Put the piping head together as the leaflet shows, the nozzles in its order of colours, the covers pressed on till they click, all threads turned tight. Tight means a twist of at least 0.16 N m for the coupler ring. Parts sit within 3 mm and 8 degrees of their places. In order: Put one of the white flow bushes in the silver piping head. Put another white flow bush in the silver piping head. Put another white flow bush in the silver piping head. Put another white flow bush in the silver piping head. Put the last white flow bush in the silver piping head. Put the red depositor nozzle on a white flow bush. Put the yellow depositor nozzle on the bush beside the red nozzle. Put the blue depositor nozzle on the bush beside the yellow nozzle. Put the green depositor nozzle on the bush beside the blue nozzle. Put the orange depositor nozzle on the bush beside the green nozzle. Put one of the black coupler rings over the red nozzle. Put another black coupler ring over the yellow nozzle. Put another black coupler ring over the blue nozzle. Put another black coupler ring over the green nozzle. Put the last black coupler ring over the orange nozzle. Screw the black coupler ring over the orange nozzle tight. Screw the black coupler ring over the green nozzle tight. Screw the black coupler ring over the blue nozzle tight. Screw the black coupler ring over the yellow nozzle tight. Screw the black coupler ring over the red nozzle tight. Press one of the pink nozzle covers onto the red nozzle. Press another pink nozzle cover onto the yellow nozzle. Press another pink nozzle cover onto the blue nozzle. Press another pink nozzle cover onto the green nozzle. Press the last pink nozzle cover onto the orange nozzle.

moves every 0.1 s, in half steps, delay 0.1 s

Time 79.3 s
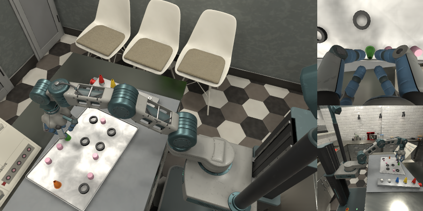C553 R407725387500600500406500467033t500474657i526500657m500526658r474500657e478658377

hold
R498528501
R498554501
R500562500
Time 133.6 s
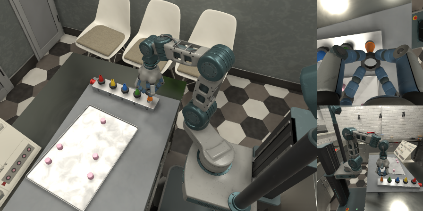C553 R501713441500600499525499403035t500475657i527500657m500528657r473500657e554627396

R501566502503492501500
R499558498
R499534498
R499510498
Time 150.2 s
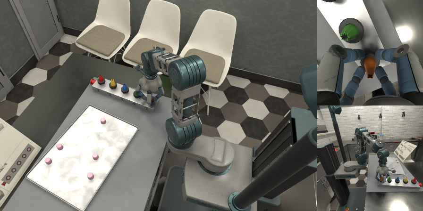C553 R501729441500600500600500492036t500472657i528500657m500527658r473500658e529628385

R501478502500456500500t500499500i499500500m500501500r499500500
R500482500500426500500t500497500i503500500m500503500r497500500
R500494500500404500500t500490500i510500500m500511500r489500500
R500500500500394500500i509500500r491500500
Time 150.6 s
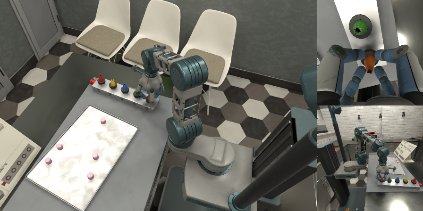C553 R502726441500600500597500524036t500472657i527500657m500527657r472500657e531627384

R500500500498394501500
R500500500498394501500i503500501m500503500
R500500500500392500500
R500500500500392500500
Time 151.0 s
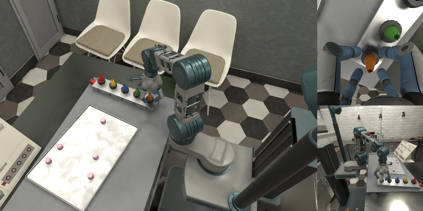C553 R502726441500600500551500586053t500464657i536500657m500536657r464500657e533627385

R500500500500394500500
R500500500500394500500
R500500500500392500500
R500500500500392500500
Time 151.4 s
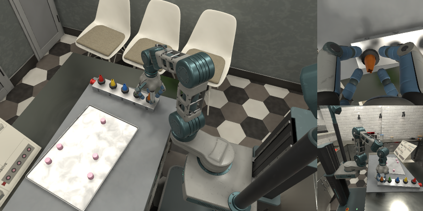C553 R502726441500600500472500596054t500464657i537500658m500536657r464500657e536627387

R500500500500394500500
R500504500500394500500
R500508500500394500500
R500512500500392500500
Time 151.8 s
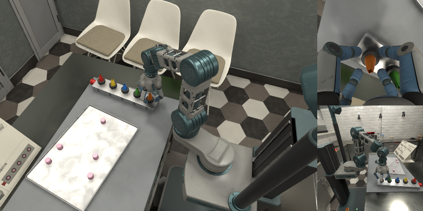C553 R502726441500600500411500546054t500464657i537500658m500536657r464500657e539626390

R500512500500394500500
R500506500500400500500
R500502500500412500500t500504500i494500500m500496500r505500500
R500502500500448500500
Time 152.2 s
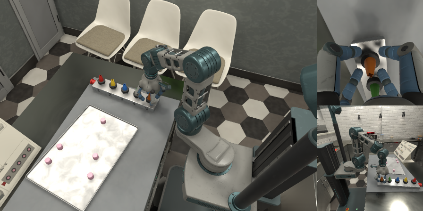C553 R502728441500600500405500469054t500464657i537500658m500536657r464500657e542627394

Rt500504500i494500500m500496500r505500500
R500502500500504500500t500504500i494500500m500496500r505500500
R500500500500514500500t500504500i494500500m500496500r505500500
R500500500500528500500t500504500i494500500m500496500r505500500
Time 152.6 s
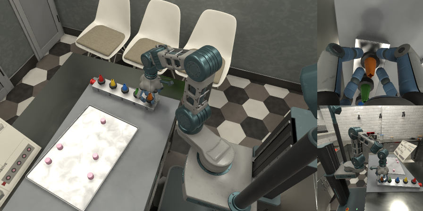C553 R502729441500600500414500449045t500469657i530500658m500532657r469500657e543627395

R500500500500544500500t500504500i500500499m500496500r501500500
R500500500500572500500t500504500i500500499m500495500
R500500500500594500500t500504500m500500501
R500500500500604500500t500501500i497500499m500499499r502500499
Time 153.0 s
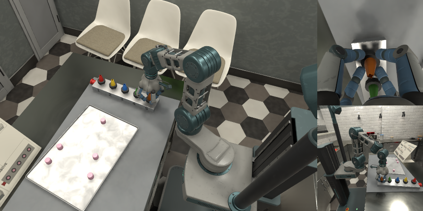C553 R502729441500600500402500482036t500473657i528500658m500528658r472500658e542627393

R500500500500606500500t500503498i493500497m500494497r507500497
R498502501500606500500i492500497m500491496r508500497
R498502501500606500500t500504498i492500498m500492497
R500500500500606500500i493500498
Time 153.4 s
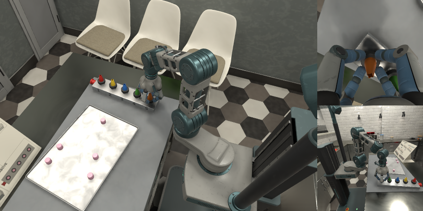C553 R502729441500600500418500557034t500474657i527500657m500527657r474500657e538627391

R500500500500606500500m500494498
R500502500500606500500
R501502502500606500500
R501500502500606500500
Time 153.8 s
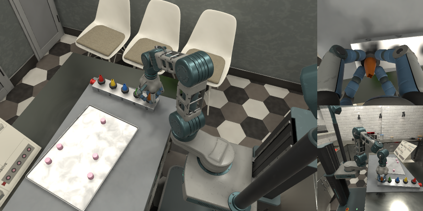C553 R502729441500600500484500599034t500474657i527500657m500527657r474500657e535627388

R501500502500606500500
R501502502500606500500
R501502502500606500500
R501500502500606500500
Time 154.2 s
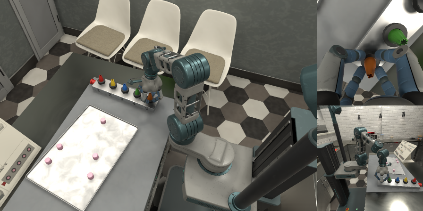C553 R501729441500600500560500580033t500474657i526500657m500527657r474500657e532627386

R501500502500604500500
R501502502500598500500
R502502499500586500500
R502500499499554498500
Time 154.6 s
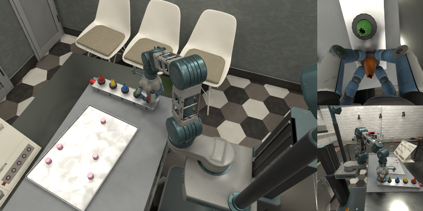C553 R501729441499600500599501516033t500474657i526500657m500526657r474500657e530628385

hold
hold
hold
Rt500502499i497500499m500497499r503500499
R502498499500492500500t500499500i499500500m500501500r499500500
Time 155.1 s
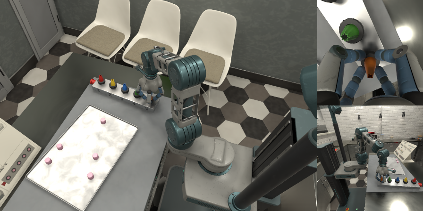C553 R501729441500600500600500491033t500474657i526500657m500526657r474500657e529628385

R502504499500450500500t500498500i502500500m500502500r498500500
R500512500500406500500t500496500i504500500m500504500r496500500
R500512500500388500500t500492500i509500500m500508500r491500500
R500508500500392500500t500501500i497500499m500498500r501500500
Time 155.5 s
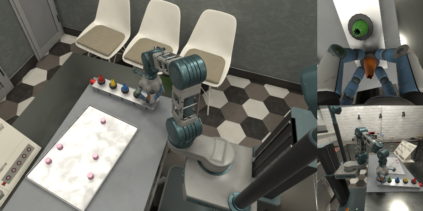C553 R501730441500600500596500527039t500471657i529500658m500529657r471500657e530628386

R500502500500432500500t500508498i488500496m500489497r511500497
R500502500500476500500t500513496i480500493m500482494r519500494
Rt500511495i481500492m500483493r517500493
R500500500500504500500t500511496i482500493
